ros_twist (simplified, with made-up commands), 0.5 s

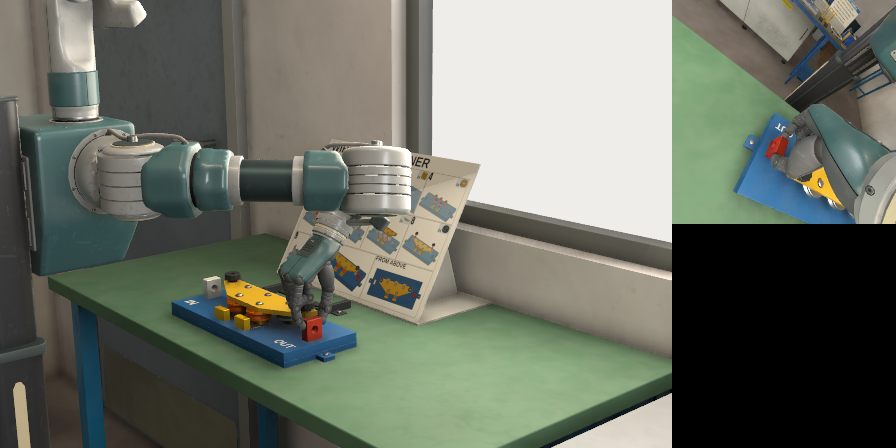R 375 -157 60, 2 0 -100, -100 0 -2, 14, tips 16 26 124, 15 66 125, 7 45 63, -10 43 55, -22 42 51. Base. Camera -572 -1427 602, 60 76 -23, 78 -62 -2

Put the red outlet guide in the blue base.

twist: {linear: {x: 0.000, y: -0.001, z: -0.003}, angular: {x: 0.00, y: 0.00, z: 0.00}}
gripper: {position: 0.019}
thumb: {thumb_x: -0.004, thumb_y: -0.039, thumb_z: 0.009}
index: {index_x: -0.004, index_y: 0.033, index_z: 0.008}
middle: {middle_x: 0.000, middle_y: 0.000, middle_z: 0.000}
ring: {ring_x: 0.000, ring_y: 0.000, ring_z: 0.000}
little: {little_x: 0.000, little_y: 0.000, little_z: 0.000}
cmd_vel: {linear: {x: 0.000, y: 0.000}, angular: {z: 0.000}}
